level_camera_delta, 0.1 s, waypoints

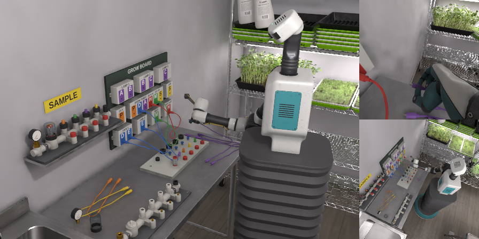R 76 908 2027, -43 87 26, 53 0 85, 2, tips 18 33 107, 19 55 109, 6 45 63, -10 43 56, -22 42 51. Base. Camera 975, 0 40 92, 100 0 0

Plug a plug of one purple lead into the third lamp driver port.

R497457501500500500498t500509495i503487491m500500501r500500501l500500500 B500500500
